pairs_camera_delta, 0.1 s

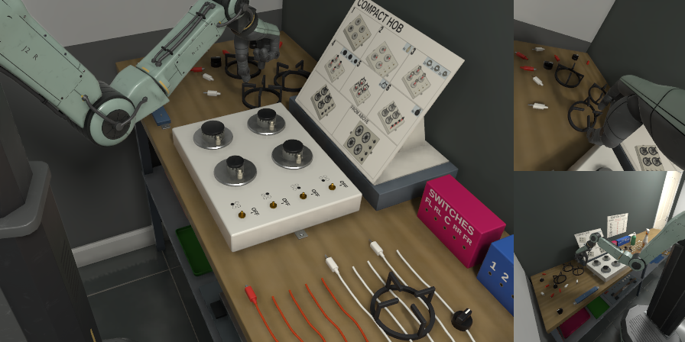R -7 -251 1270, 1 74 67, 53 -57 63, 31, tips 20 22 148, 20 90 150, 8 52 90, -13 48 80. Base. Camera 1559, 1 -77 -64

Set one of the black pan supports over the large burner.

position x=-12 y=-25 z=+42 rotation rx=+1.0 ry=-3.5 rz=-3.6 grip=-1 thumb thumb_x=+0 thumb_y=+0 thumb_z=+0 index index_x=+0 index_y=+0 index_z=+0 middle middle_x=+0 middle_y=-1 middle_z=+0 ring ring_x=+0 ring_y=+0 ring_z=+0 | base forward=+0 left=+0 turn_left=+0.0
